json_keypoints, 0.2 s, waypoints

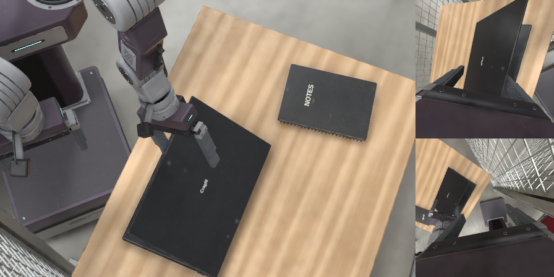R 401 68 408, 0 0 -100, 0 -100 0, 110. L 402 310 145, 44 15 -89, -64 -64 -43, 110. Camera 833 199 1423, -33 12 -94, 38 93 -2
{"right": {"points": [401.0, 68.0, 527.9, 400.7, 132.7, 407.8, 400.8, 2.7, 408.1]}, "left": {"points": [349.1, 291.6, 251.1, 359.8, 268.6, 117.0, 443.3, 351.5, 172.4]}}

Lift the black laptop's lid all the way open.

{"right": {"points": [401.1, 68.0, 527.8, 400.9, 132.9, 407.8, 400.9, 2.9, 407.9]}, "left": {"points": [371.2, 310.7, 291.7, 384.2, 290.7, 157.3, 466.0, 373.0, 215.8]}}
